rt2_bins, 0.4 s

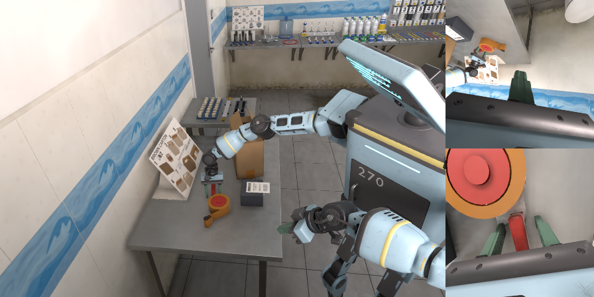R 398 -647 20, 14 22 -96, 87 -50 1, 55. L 448 -88 333, 29 -65 -70, 92 39 2, 0. Base. Camera 875 341 1044, -40 -72 -56, -85 53 -7

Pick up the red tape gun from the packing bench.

0 128 128 128 128 128 128 228 128 128 128 128 128 128 254 128 128 128
